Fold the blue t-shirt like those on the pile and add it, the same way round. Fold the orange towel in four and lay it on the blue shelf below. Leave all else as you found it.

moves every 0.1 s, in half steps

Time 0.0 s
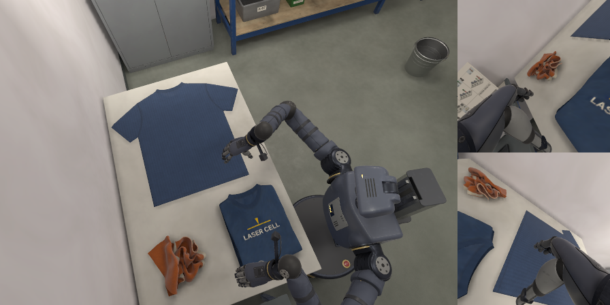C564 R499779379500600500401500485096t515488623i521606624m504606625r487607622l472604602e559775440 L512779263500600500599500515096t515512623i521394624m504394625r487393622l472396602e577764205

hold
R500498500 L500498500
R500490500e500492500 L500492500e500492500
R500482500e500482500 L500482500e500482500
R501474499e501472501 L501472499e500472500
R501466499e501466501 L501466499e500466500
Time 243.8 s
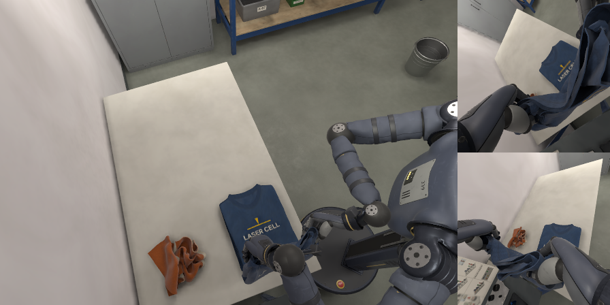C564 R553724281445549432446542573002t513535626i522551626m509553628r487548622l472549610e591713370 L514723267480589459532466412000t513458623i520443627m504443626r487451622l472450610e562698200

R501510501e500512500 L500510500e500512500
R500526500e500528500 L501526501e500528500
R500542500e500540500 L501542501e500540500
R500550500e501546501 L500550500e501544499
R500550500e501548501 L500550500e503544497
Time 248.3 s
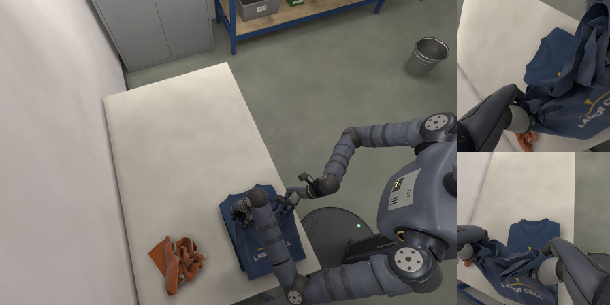C564 R543772319446551433472564571002t512535626i522551626m509553628r487548622l472549610e623758392 L504772305487576436527441424000t514458623i520443627m504443626r487451622l472450610e544738247

R488528531492502494500e516498523 L488528531493500498500
R489528532493502496500 L488530531493500498500
R488528531493500496500 L488528531494502500500
R489528529493500496500 L489528529494502500500
R491528528494500494500 L491528528494500500500
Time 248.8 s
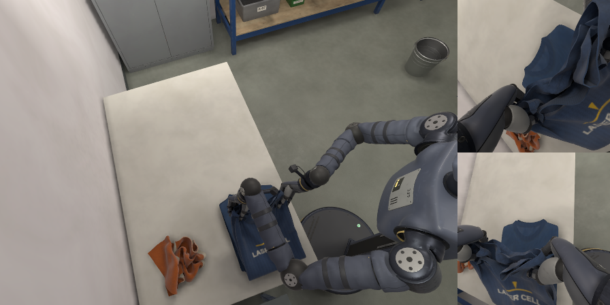C564 R540780327448549430476570567002t512535626i522551626m509553628r487548622l472549610e627758397 L501780313488572432525436428000t514458623i520443627m504443626r487451622l472450610e544739259

R491528525494498494500 L492528527494500500500
R491528525493498496500 L491526525494502500500
R491528525493498496500 L491526525494502500500
R492526524493498496500 L491526525494502500500
R491524522494498497500e504494516 L492526524494502500500
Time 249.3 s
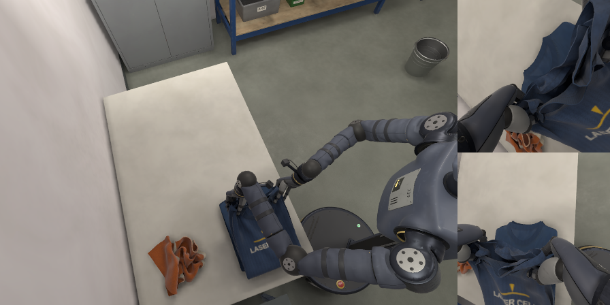C564 R537788334451547426478575562002t512535626i522551626m509553628r487548622l472549610e630758400 L498788320488568428524431432000t514458623i520443626m504443626r487451622l472450610e544739269

R491524522496498496500 L492524521
R492524521496498496500 L492522521497500500500
R494522520494498497500 L494522520494502500500
R494522520494498497500 L495522518494502500500
R494522517494498497500 L494522517
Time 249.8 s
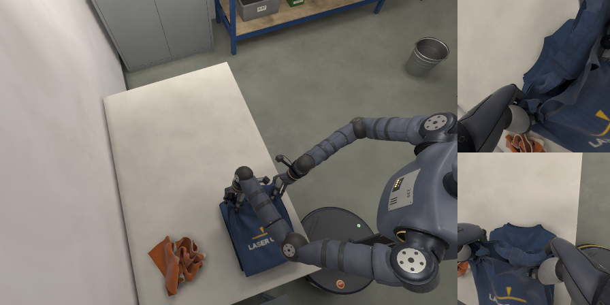C564 R535794340454545423480579558002t512535626i522551626m509553628r487548622l472549610e631757403 L496794326488565425523428435000t514458623i520443626m504443626r487451622l472450610e545738279

R494520517497498497500 L493520515497500500500
R495518515497498497500 L494518514497502500500
R495516513496498498500 L497516514497502500500
R497516511496498498500 L497516511
R496514510497500497500 L497512511497502500500
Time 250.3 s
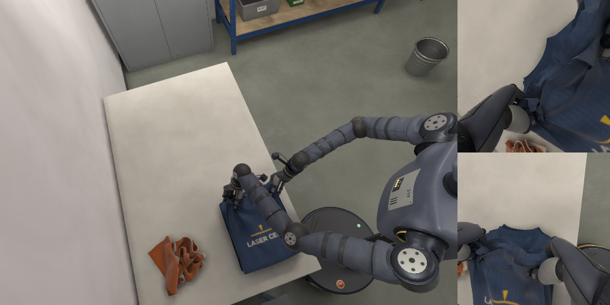C564 R534799343456543421480581555002t512535626i522551626m509553628r487548622l472549610e632756404 L494799329488563423523426436000t514458623i520443626m504443626r487451622l472450610e547736287

R497508506 L498506507
hold
hold
hold
hold
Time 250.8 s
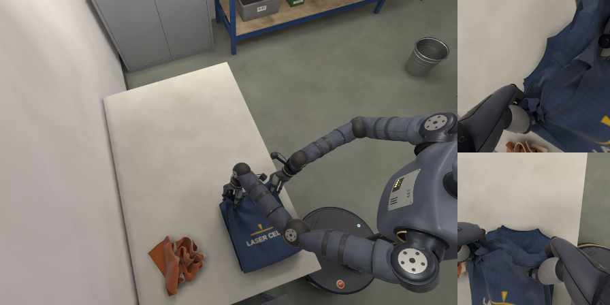C564 R533800344457543421481582554002t512535626i522551626m509553628r487548622l472549610e631756404 L494800330487562423522426437000t514458623i520443626m504443626r487451622l472450610e548736290

L500500500
R501500499
R501500499500498500500
hold
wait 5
Rm496485492
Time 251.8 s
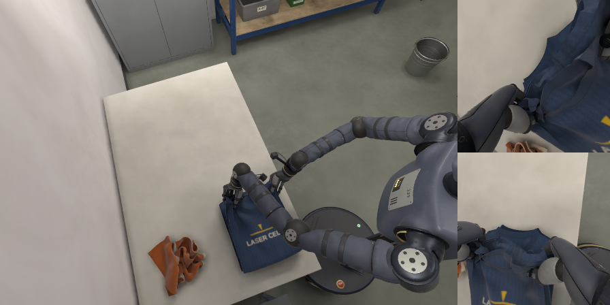C564 R534800344457543420481582554002t512535626i522551626m509553628r487548622l472549610e631756404 L494800330487562423522426437000t514458623i520443626m504443626r487451622l472450610e548736289

Rt507539482i497482491m495487493r501497498l500501500 Lt505472486i500520491m501510495r500498500l500498500
R500498500t505519493i499499499m497497496r500505499l500507500 L499500501500498500500t503489496i501509496m500503498r500493500l500496499
Rt504508498i499500499m501500497r500506500l500506500 Lt501503500i498500498m500499499r500492500l500493500
R499498501501502501500t503495499i499509499m502509498r500515501l500511500 Lt500510501i496494499m500495499r500489500l500487500
R500498503t503501499i499501498m501501498r500506500l500504500 L501498501t501508501i498498499m500498499r500495500l500493500
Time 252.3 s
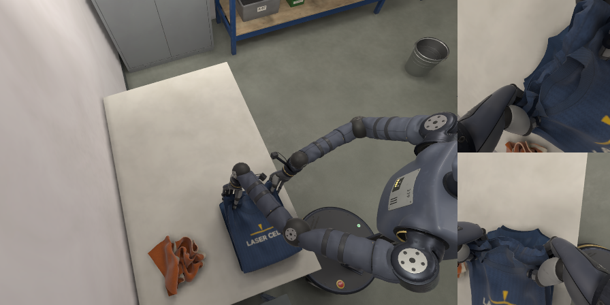C564 R533800344456543421481581555009t514535625i522558626m504559626r487559622l472559610e631756404 L494800330488562423523426437011t515465624i521440625m504440625r487441622l472439609e548735290

R501498501t503493498i499509498m500508498r500510500l500507500 L500498503t500512501i499493500m500493500r500492500l500493500
R500498503t502496499i499506499m500503500r500503500 L500498503t500506500i500496500m500496500r500495500l500495500
R500496503t501491499i499510499m500508500r500507500l500510500 L500498503t500505500i500494500m500495500r500493500l500493500
R498496504t499494501i500505501r500505500 L500498503503500500500m500497500l500495500
R497496503503498500500t499494501i501504501m500506500r500506500l501507500 L500498503504500502500t500503500i500496500m500496500r500495500l500495500
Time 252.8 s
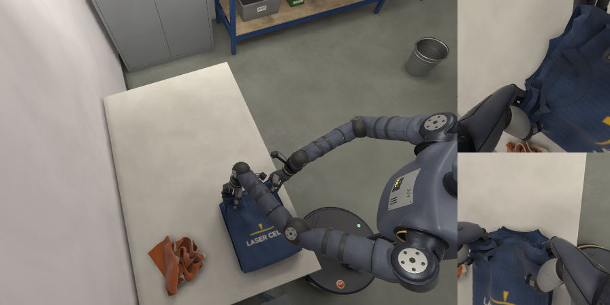C564 R533799345456543421481581555027t515526624i520569625m504567625r487567622l472569610e632756404 L494800331488563423523427436026t515474624i521432625m504433625r487432622l472431609e548735290

R498496504t499495501i501504501m500506501r500506500l501506500 L498498504503502503500t500503500i500497500m500496500l500496500
R500496508t500496500 L497498508503502503500t500505500i500496500m500495500r500496500l500495500
R498496516501498499500t500497500i500503500r500503500l500503500 L497496514506500503500r500497500
R497494520t500496500i500503500m500503500r500503500l500504500 L497496517507500504500t500505500i500496500m500496500r500496500l500496500
R497494523501498499500i500503500r500503500e498486516 L495496521507502504500t500504500i500497500m500497500r500496500l500497500
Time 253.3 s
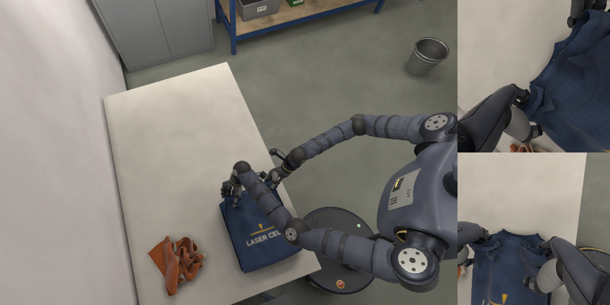C564 R533798349458545421480580556039t515520625i521574625m504574626r487574622l473576610e631755406 L493799335485566426524430432038t515480624i521426625m504426625r487426622l472424609e548735290

R498494524503498500500t500496500i500503500m500503500r500504500l500503500e500484517 L495496521507502504500t500504500i500496500m500497500r500496500l500496500
R499494525503498500500t500497500i500503500m500503500l500503500 L495494521510502504500t500503500i500497500m500497500r500497500l500497500
R498494524504498499500r500502500 L494494520511502506500
R498494524506498500500t500498500m500502500r500502500 L494496520511502506500t500502500i500499500m500498500r500499500l500499500
R498494527r500501500 L494496522513502507500i500499500l500499500
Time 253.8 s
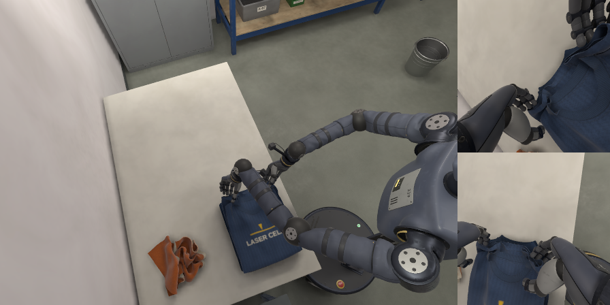C564 R532797356460548422479578559046t515516625i521577625m504578626r487578622l473580610e631751409 L491798341480572433526438426046t515484624i521423625m504422625r487422622l472420609e548735291

R499496528506500500500i500501500r500501500l500501499 L495494524514502506500i500499500r500499500l500499500
R498496530507500502500 L497492525514502506500
R499496531507498502500t500499500m500501500r500501500l500501500 L495494524514502506500t500501500i500499500m500499500r500499500l500499500
R499494531507496502500 L495494524515502507500
R501494530507496502500i500501500r500501500l500501500 L495492524515500507500i500499500r500499500l500499500
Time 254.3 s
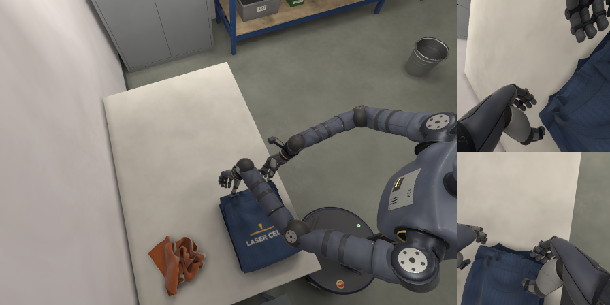C564 R532796364460552425477574563048t515515624i521578625m504579626r487579622l473581609e632749413 L489797348474579444529451418048t515485624i521422625m504421625r487421622l472419609e548736289

R501494527507496502500 L497490523513500507500
R502494526510496502500t500499500i500501500m500501500r500501500l500501500 L497488520511500506500t500501500i500499500m500499500r500499500l500499500
R502490523510492502500 L500488517511500503500
R501486518510490502500t500498500i500501500m500501500r500501500l500501500 L500486514510498504500t500502500i500499500m500499500r500499500l500499500
R502480517511490503500i500501500 L500480511508498503500i500499500r500499500
